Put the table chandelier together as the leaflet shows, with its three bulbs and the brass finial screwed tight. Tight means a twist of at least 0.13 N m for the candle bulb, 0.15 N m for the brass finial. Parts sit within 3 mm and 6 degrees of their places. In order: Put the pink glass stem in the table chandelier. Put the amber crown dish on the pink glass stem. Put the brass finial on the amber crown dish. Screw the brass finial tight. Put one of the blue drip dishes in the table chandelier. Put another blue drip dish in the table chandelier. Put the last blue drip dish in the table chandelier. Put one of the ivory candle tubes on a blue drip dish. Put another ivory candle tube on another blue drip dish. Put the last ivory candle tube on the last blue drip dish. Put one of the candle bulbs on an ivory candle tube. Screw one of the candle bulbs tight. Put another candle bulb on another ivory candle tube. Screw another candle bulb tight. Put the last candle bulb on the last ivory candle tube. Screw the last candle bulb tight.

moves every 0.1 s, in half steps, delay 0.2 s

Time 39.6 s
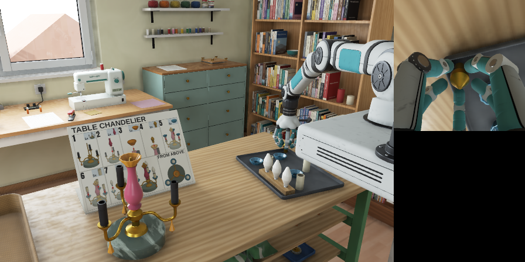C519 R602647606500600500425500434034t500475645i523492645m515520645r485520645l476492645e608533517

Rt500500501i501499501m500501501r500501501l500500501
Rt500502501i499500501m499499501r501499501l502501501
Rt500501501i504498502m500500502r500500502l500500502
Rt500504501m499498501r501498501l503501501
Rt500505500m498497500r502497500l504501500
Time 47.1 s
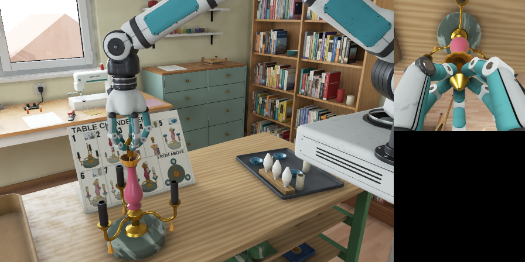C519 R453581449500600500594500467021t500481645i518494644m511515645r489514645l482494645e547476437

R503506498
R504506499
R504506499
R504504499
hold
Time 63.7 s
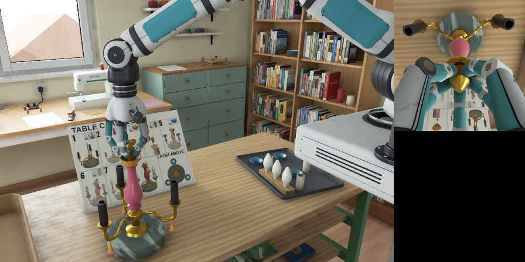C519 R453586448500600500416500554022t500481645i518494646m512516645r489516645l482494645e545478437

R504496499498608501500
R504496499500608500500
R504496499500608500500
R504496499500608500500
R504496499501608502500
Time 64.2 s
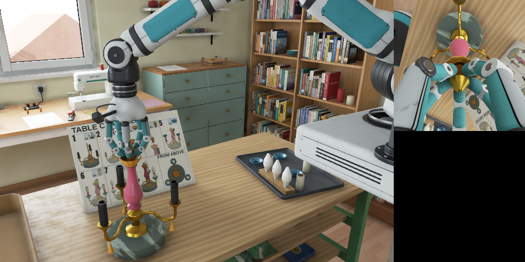C519 R453586448500600500499500600022t500481645i518494646m511516645r489516645l482494645e545478437

R504496499501608502500
R504496499500608500500m490488492r510487491l515503492
R504496499500608500500t500506497i492503496m495494496r505493496l507502496
R504496499500608500500t500500499i500501500m499500500r500500501l500501500
R504496499500584500500t500499500i501500500m500501500r500501500l499500500
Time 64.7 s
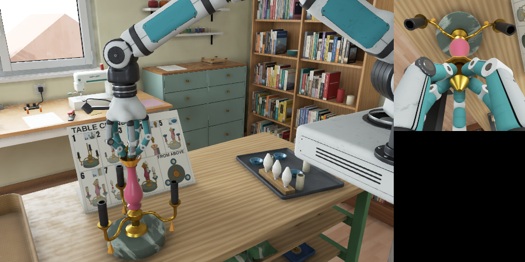C519 R453586448500600500583500556022t500481646i518494646m511516645r489515645l482493645e545478437

R504496499500542500500m500501500r500501500
Rt500500499i500500499r499501499l500500499
Rt500499499i501500499m501501499l499499499
Rm501501500
R502498499500476500500t500499500i501500500r499501500
R502498499500434500500
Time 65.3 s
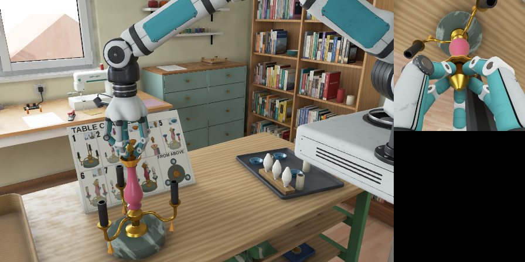C519 R453586448500600500599500511026t500478645i520493646m512517645r488517646l480493645e545478437

R503498498500404500500i501500500r499501500
R503496498500394500500t500499501i502499501m501501501r499502501l498500501
R504496499500392500500t500498501m501502501r499502501
R503498501500392500500m501502501l498500501
R503498501500392500500r499501500l498500501
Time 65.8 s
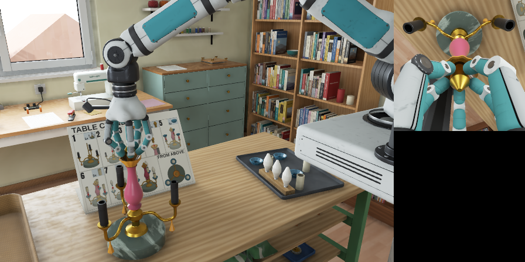C519 R453585448501600500576499565029t500477646i522493646m513518646r487518646l479492645e545479437

R503498498498392501500i501500500m501501500
R503498498498392501500
R504498499500392500500
R503496501500392500500
R503496501500392500500
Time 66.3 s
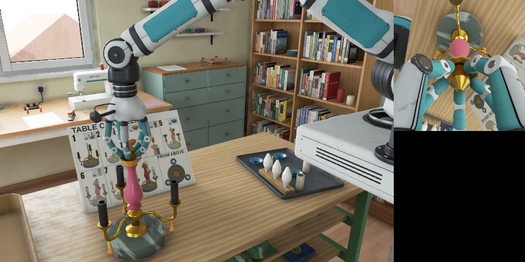C519 R453586448500600500486500599033t500476646i523492646m514520646r486520646l477492646e545478437

R503498501500394500500
R503498498500394500500
R503498498500392500500
R503496498500392500500
R504498499500392500500
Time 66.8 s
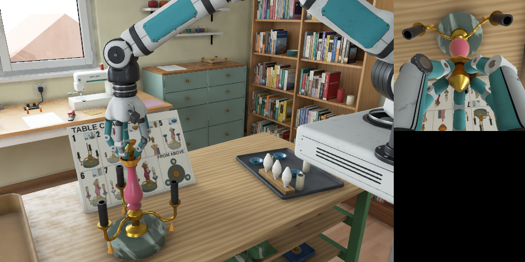C519 R453586448500600500410500543033t500475646i523492646m514520646r486520646l476493646e545478437

R504498499500392500500
R503498501500392500500
R502496499501392502500
R503498498501394502500
R504498499500394500500
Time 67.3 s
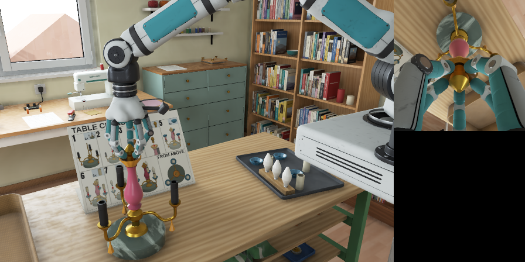C519 R453586448500600500415500447033t500475646i523492646m514520646r486520646l476493646e545478437

R504498499500392500500
R503496501500392500500
R503496498500392500500
R503498498500392500500
R503498498501392502500
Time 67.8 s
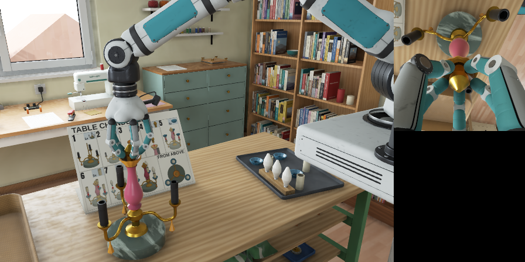C519 R453586448500600500498500400033t500475646i523492646m514520646r486520646l476493646e545478437

R503498501501392502500t500502500i498501500m499499500r501499500l502500500
R503496501500392500500t500504500i496501500m498497500r502497500l504501500
R503498501500404500500t500504500l505501500
R504498499500442500500t500504500i496501500m498496500r502496500l505502500
Rt500501499i499501499m499499499r501499499l502501499
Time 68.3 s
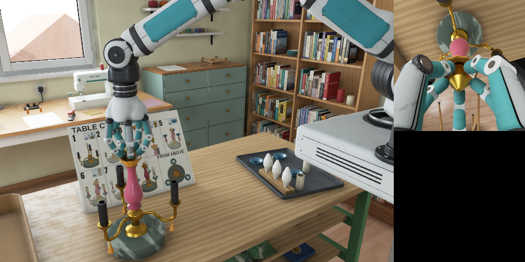C519 R453585448500600500583500444031t500477646i522493646m514519646r486519646l478493647e545478437

R503496498500496500500t500505497i492503496m495494496r505494496l508503495
Rt500510495i487504493m492489493r508489493l514505492
Rt500511494i485505491m491488492r509488492l515506491
R504496499t500508496i488503494m494491495r507491495l512505494
Rr506491495
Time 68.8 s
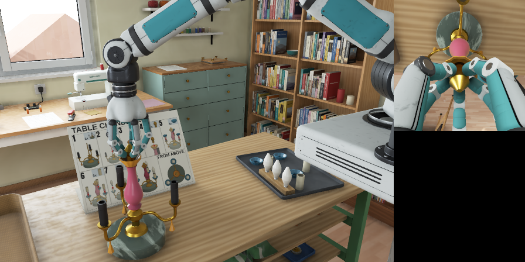C519 R453586448500600500595500467023t500481645i518494645m511516645r489516645l482493646e545479437

R506494498
hold
Rt500509496i488504493m493491494r507491494l512505493
Rt500510495i486505492m492489493r508489493l514506491
Rt500512494i484505491m491488492r509488492l516507490
Ri483505490m490487491r509487491l517507489
R504494499500528500500l517507490
R504494499500572500500
R504494499500600500500
R504494499500608500500
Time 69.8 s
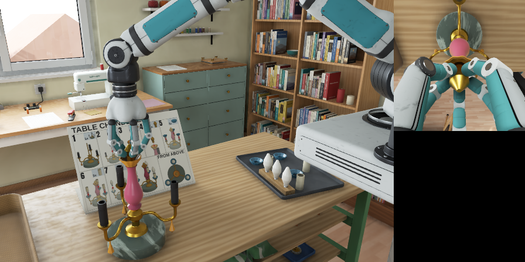C519 R453586448500600500589500454022t500481646i518494645m511515645r489515645l482493646e545478437

R504494499500608500500
R504494499500608500500
R504494499500610500500
R504494499500610500500
R504494499500610500500
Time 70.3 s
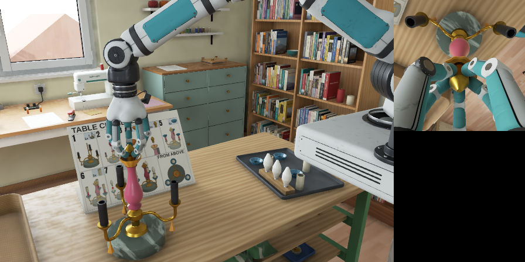C519 R453586448500600500512500401022t500481646i518494645m511515645r489516645l482494646e545478437

R504494499500608500500
R504494499500608500500
R504494499500610500500
R504494499500610500500
R504494499500610500500
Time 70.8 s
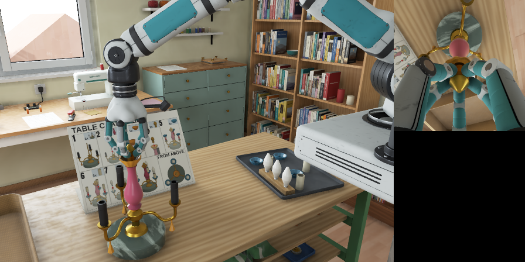C519 R453586448500600500423500436022t500481646i518494645m511516645r489516645l482494646e545478437

R504494499500608500500
R504494499500608500500
R504494499500610500500
R504494499501610502500
R504494499501608502500
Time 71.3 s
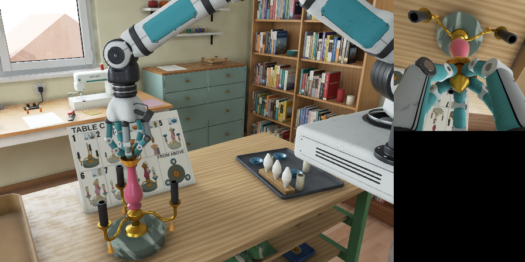C519 R453586448500600500404500529022t500481645i518494645m511516645r489516645l482494646e545478437

R504494499500608500500
R504494499500610500500
R504494499500610500500
R504494499500610500500
R504494499501610502500
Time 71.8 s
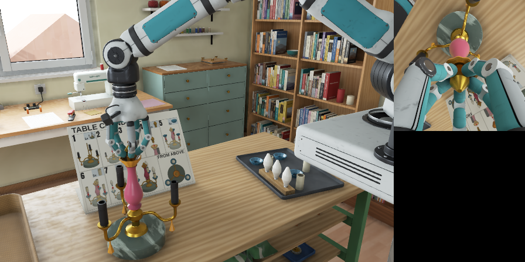C519 R453586448500600500473500596022t500481645i518494645m512516645r489516645l482494646e545478437

R504494499501608502500t500512493m491487491r508486491l517505489
R504494499500608500500
R504494499498610501500
R504494499501610502500t500507496i490503494m494492495r505491495l510504494
R506494498500608500500t500501499i498501499m499499499r501499499l502501499
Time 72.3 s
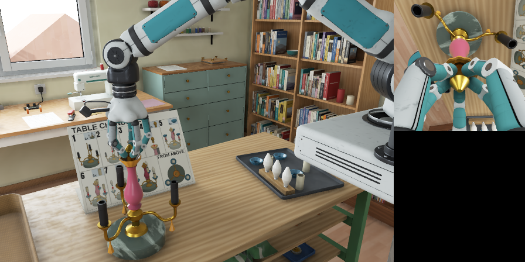C519 R453586448500600500565500576022t500481645i518494645m512515645r489516645l482494645e545478437

R504494499500596500500t500499500i501500500m500501500r500501500l500501500
R504494499500556500500m500501500l499500500
R504496499500520500500m500501500r499501500
Rt500500499i500500499l499500500
Rt500499499i501500499m501501500r499502500l499500499
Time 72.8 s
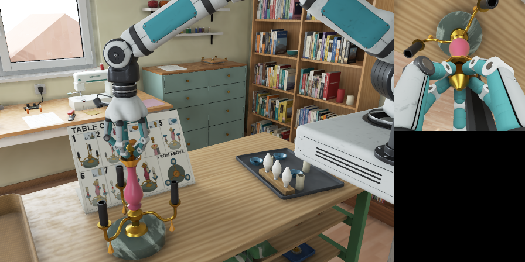C519 R453586448500600500599500511026t500479646i520493646m513517646r488517645l480493646e545478437

R504498499500486500500r499501500
R504498499501446502500
R503496498501410502500
R502496499500396500500
R502498499500394500500
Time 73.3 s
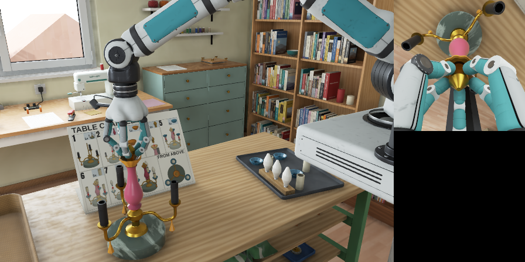C519 R454586448500600500593500536029t500477645i521493645m514518646r487518645l479493645e545478437

R503498501500392500500l499500501
R504496499500392500500t500499501i501500501m500501501r499501501l498499501
R504496499500394500500i502500501m501502501l498499501
R503498498500394500500t500498501r499502501l498499501
R502498499500392500500
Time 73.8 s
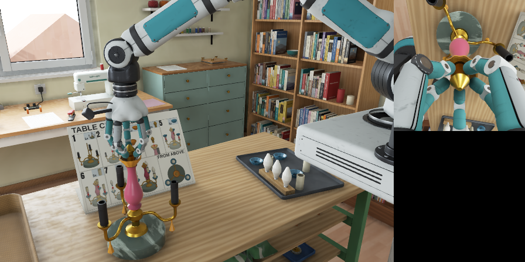C519 R454585448500600500522500598030t500477646i522493646m514518646r487519646l478493646e545478437

R502498499500392500500r499501500
R504498499500392500500m500501500
R504498499500394500500
R504496499500394500500
R503496501500392500500
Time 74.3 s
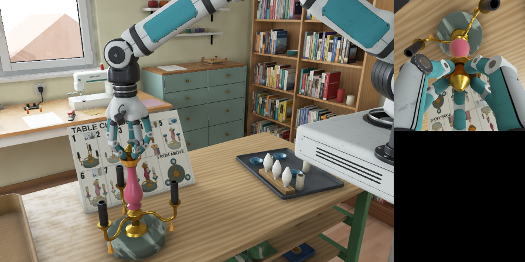C519 R454586448500600500430500572033t500475646i523493646m514520647r486520646l477492647e545478437

R502498499500392500500
R503498498500392500500
R503498498500394500500
R504496499500394500500
R504498499501392502500t500502500i498500500m499498500r501498500l503501500
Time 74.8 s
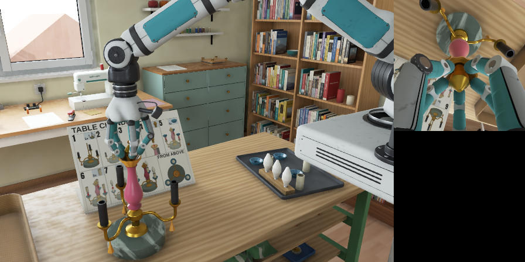C519 R453586448500600500402500481033t500475646i523493646m514520647r485520646l477492647e545478437

R504498499501392502500t500506500i495501500m497496500r503496500l505502500
R502498499502406499500t500509500i492502500r505493500
R502496499500446500500t500505500i496501500m497496500r503496500l505502500
R503498498500482500500t500499500i496502500m497496500r500501500l500500499
Rt500505497i494502497m496495497r504495496l507503496
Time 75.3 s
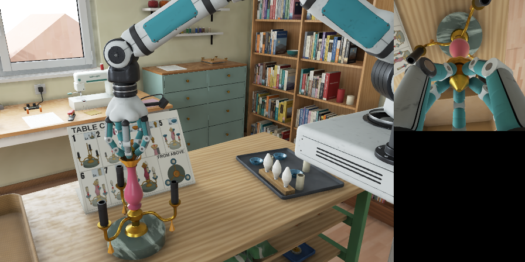C519 R453586448500600500454500411025t500481647i519494647m512517647r487517647l480493647e545478437

Rt500510495i487504493m492489493r509488492l514505492
R504498499500512500500t500513494i485505491m491487491r511486491l517506491
R504498499500550500500t500511495i488504493m493489493r509488493l515505493
R504496499500586500500i488504493
R503496498500600500500t500510494i487504492m491489492r509487492l515504492
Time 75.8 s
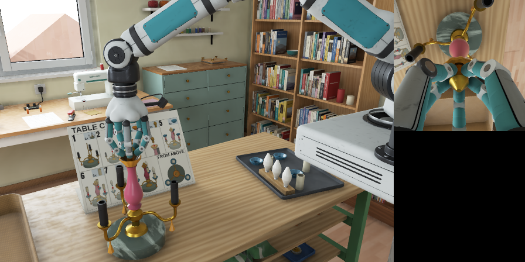C519 R453586448500600500450500413022t500482646i517494646m511515647r488516646l481494646e545478437

R503498498501602502500t500512493i485505490m490487490r510485490l517505490
R504498499501602502500t500513493i483506489m489485489r511483489l519505489
R504496499498602501500
R503496501498602501500t500513493m488485489l519505489
R503496501500602500500
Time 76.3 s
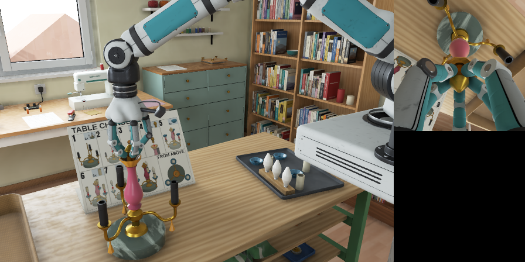C519 R453586448500600501401500487022t500482646i517494646m511516646r488516646l482494646e545478437

R504496499500602500500
R504496499500604500500
R504496499500604500500
R504496499500602500500
R506496501501602502500
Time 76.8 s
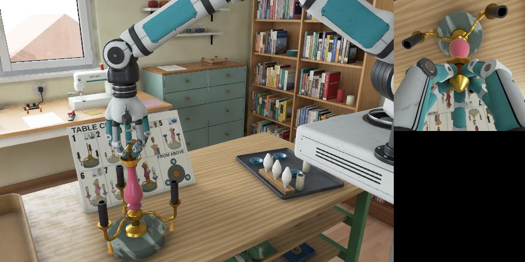C519 R453586448500600500432500573022t500482646i517494646m512516646r489516646l482494646e545478437

R506496501501602502500
R506496501498602501500
R506496501498598501500r509483489l519504489
R506496498500584500500
R506496498500572500500
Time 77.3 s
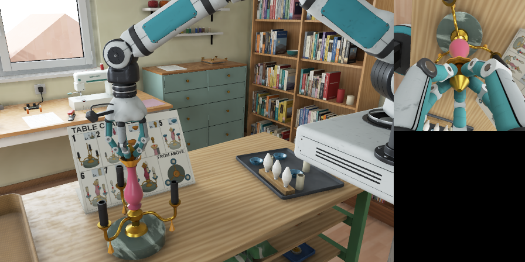C519 R453586448500600500518500598022t500482646i518494646m512515646r489516646l482494646e545478437

R506496498500566500500
R506496498500564500500
R506496498502564499500i482508489m486487489r507483490
R504496499500564500500
R506496498500564500500
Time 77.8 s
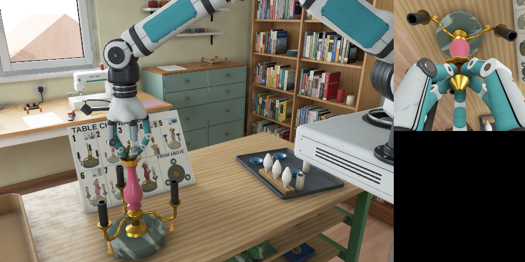C519 R453586448500600500574500567022t500482646i518493646m513515646r490516646l482494646e545478437

R506496498500564500500i483509489m485487489r506482490l519502490
R506496498500566500500
R506496498500558500500
R504496499502534499500i483511489m483489489r504481490l519500490
hold
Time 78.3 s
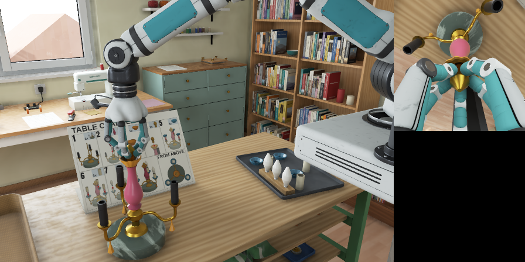C519 R453586448500600500599500515022t500481646i517492646m514514646r491516646l482495646e545478437

R504498499500498500500i483513489m481490489l519498490
hold
Ri484514489r502480490l520497490
hold
Rt501514492m481491489l520496489
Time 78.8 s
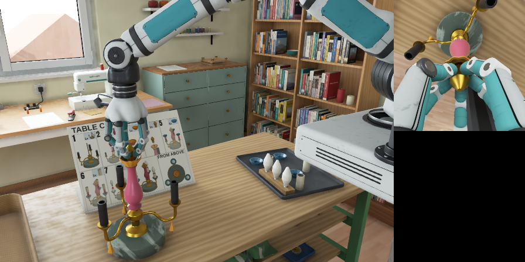C519 R453586448500600500600500509022t500481646i517492646m514514646r491516646l482495646e545478437

Rt500510495i487508493m487492493r503486494l514499493
Rt500503498i496503498m496498498r501496498l504499498
Rt500499500i501500500m501500500r500501500l499500500
Rm500501500
Rm500501500r499500500
Rt500500499i501501500m500501500r499500500l500499500
Rt500497500i503500500m501503500r497502500l497498500
Rt500496499i504500499m502504499r496503499l496498499
Rt500496500m502503500r498503500
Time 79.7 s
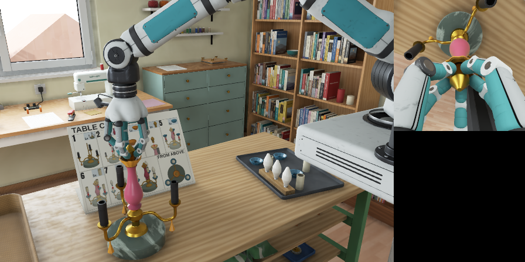C519 R453586448500600500600500508026t500479647i519491647m515515647r490518646l480495647e545478437

Rt500498500i502500500m500502500r498501500l498499500
Ri502501501m499502501l499499501
Rr498500501l499499501
hold
Rm499501500l500499500
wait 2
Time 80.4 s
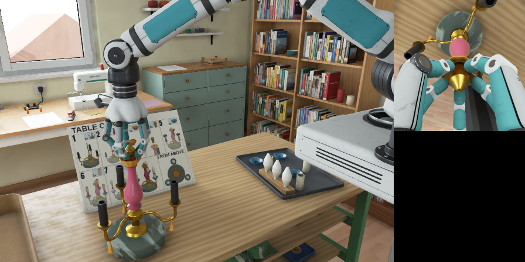C519 R453586448500600500600500508035t500475646i524492647m515520647r485521647l476492647e545479437

hold
R502498499
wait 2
R503494498t500499500l499500500
R503478498t500496500i504499500m502503500r497503500l496499500
R506458501t500493500i507498500m504506500r495506500l493498500
R517440508499498503500t500490500i510497500m506509500r494508500l490497500
R532438519498496501500t500489500i511497500m507510500r493509500l489496500
R559458537500494500500t500489500i511497500m507510500r493509500l489496500
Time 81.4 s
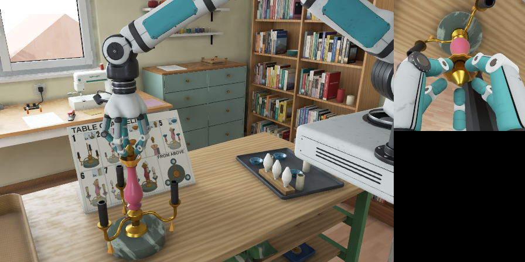C519 R453582448500600500600500508041t500471646i527491647m517523647r483523647l473491646e546477437

R582486553502492499500
R594508560500492500500
R594520560500492500500r499502500
R591528559500492500500
R588532559502492499500
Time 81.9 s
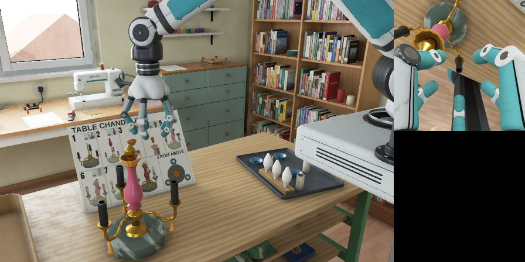C519 R469575459499600500599501514069t500457646i540487647m525534647r475534647l460487647e559465440

R590532557502492499500
R590532557502492499500
R590532557500492500500
R590532557500492500500
R590532557502492499500
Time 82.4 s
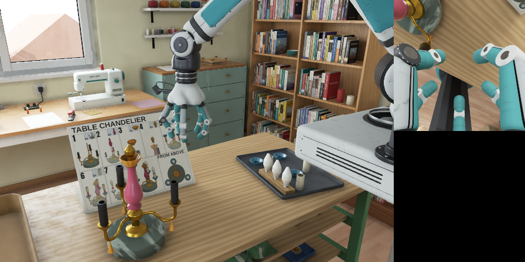C519 R493583475499600500598501521070t500457646i541487647m525535647r475535647l459487647e569459446

R590532557502492499500
R590532557500492500500
R590532557500492500500
R590532557502492499500
R590532557502492499500
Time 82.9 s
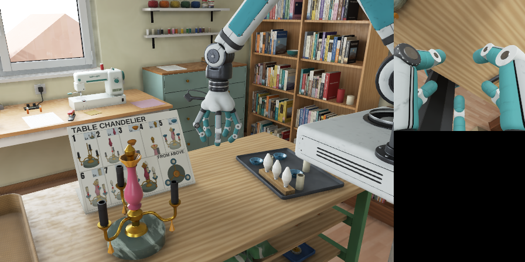C519 R516593490499600500596501529070t500457646i541487647m525535647r475535647l459487647e577457452

R588532559502492499500
R590534557502492499500
R590534557502492499500
R590532557502492499500
R590532557500492500500
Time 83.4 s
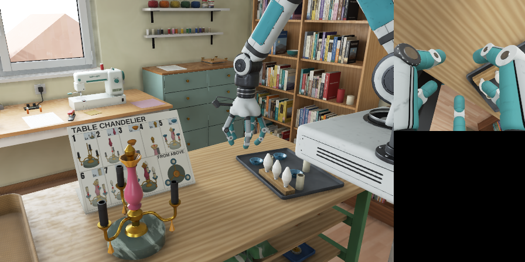C519 R539602506499600500593501536070t500457646i541487647m525535647r475535647l459487647e582458462

R590532557500492500500
R588532559502492499500
R588534559502492499500
R589534556502492499500
R589536556502492499500
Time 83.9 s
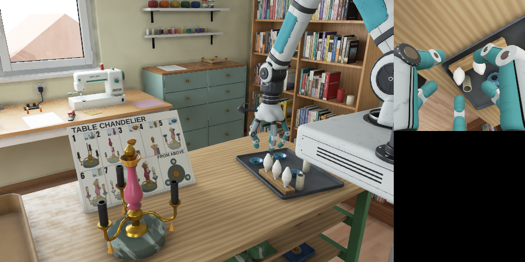C519 R562611522499600499590501543070t500457646i541487647m525535647r475535647l459487647e589462474

R584542556502492499500
R582550553502492499500
R577560549502492499500
R568568543502492499500
R549572532502492499500
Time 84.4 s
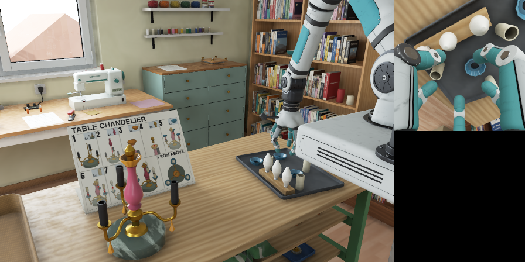C519 R585622537499600499587501550070t500457646i541487647m525535647r475535647l459487647e598471489

R531570520502492499500
R514556507502494499500
R506540501502496499500
R502520499
R502506499501498502500
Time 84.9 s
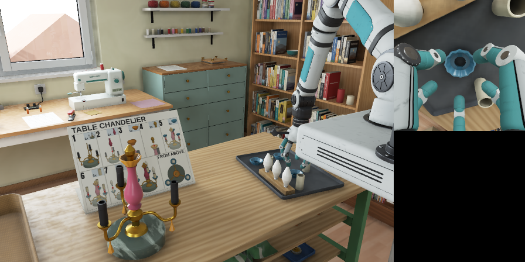C519 R596641545500600499583501556070t500457646i541487647m525535647r475535647l459487647e603486502

hold
R501498497500500500500
hold
hold
R502498499
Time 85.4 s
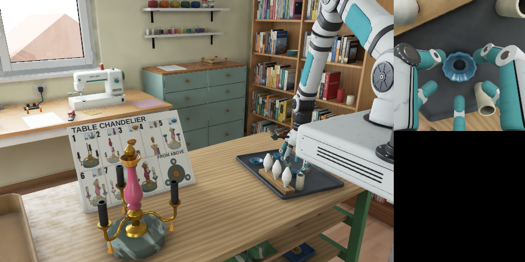C519 R597644545499600500582501557070t500457646i541487647m525535647r475535647l459487647e603488504

hold
R502502499
R502512499
R502522499
R502530499
R502530499t500503500i497501500m498497500r502498500l503501500
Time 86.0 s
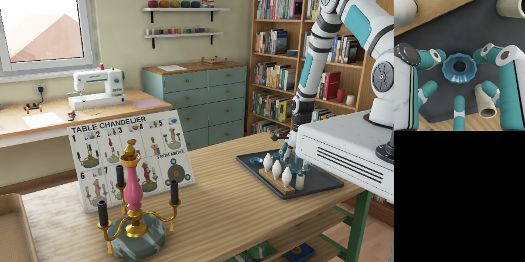C519 R597645545500600500582500557070t500457646i541487647m525535647r475535647l459487647e603489504

R502524499i494502499m496495499r504495499l506502499
R502512499t500501500i499500500m499499500r501499500l501501500
Rt500501500i498501500m499498500r502498500l502501500
Ri501500500m501500500r499500500l499500500
Ri499500500m499499500r501499500l501500500
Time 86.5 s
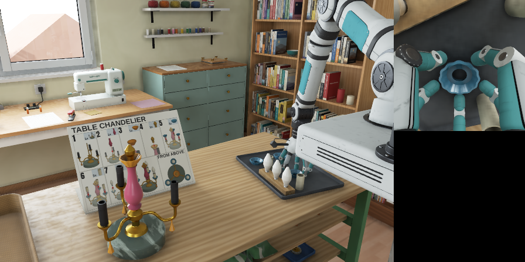C519 R597652545500600500582500557064t500459646i538488646m523532646r477532646l462488646e603494507

Rt500504500i496501500m497496500r503496500l504501500
Rt500504500
Rt500504500i496501500m497496500r503496500l504501500
Rt500504500i496501500m498497500r502497500l504501500
Rt500502500i496501499m498497499r503496499l503501499
Rt500508497i488504495m492490495r508489495l512504496
Rt500514494i480507491m487483491r513482490l519506491
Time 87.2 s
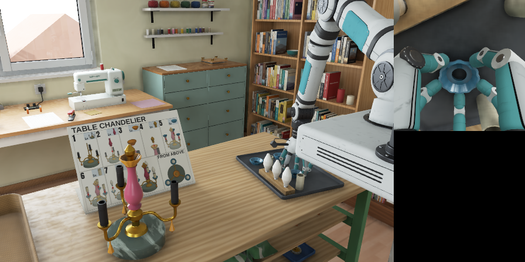C519 R597651545500600500582500557055t500464647i534489647m520528647r479529647l466489646e603494507

Rt500516493i478507490m487482490r514481489l521507490
Rt500515494i479507491l520507491
Rr513482490
hold
Ri479506491
hold
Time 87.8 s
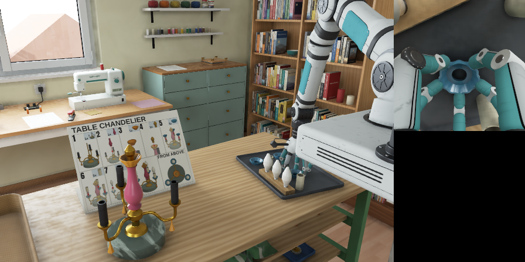C519 R597651545500600500582500557051t500466646i532490646m519526646r480527646l469489645e603494507

hold
R499500498
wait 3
R501478497
R499456496
R494432492
R488418486500498500500
